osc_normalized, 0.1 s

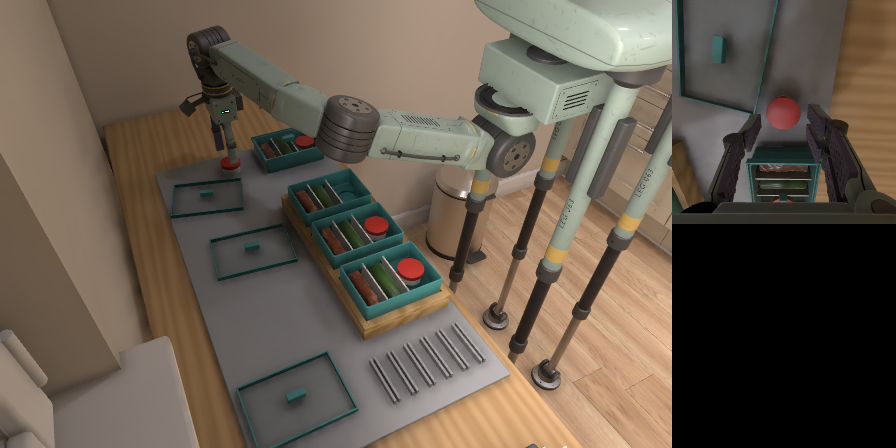R 716 -343 70, 0 0 -100, 1 -100 0, 56. Base. Camera 897 640 715, -31 -67 -67, -90 43 0

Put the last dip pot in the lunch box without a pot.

[0.001, 0.005, -0.051, 0.000, 0.000, 0.000, 0.07, 0.000, 0.000, 0.000]
